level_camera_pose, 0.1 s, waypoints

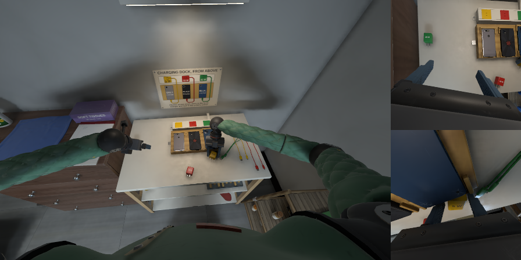R 114 794 452, -6 88 -47, 99 0 -14, 55. L -290 609 400, 7 88 47, 99 0 -16, 102. Base. Head -6 50. Camera 1611, 0 77 64, 100 0 0
R529698363494588453599500486055 L428652350507588547599500484102 B500500500 E500500

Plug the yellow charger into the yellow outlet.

R529698363493588453599500485015 L428652350508588547599499484102 E501496
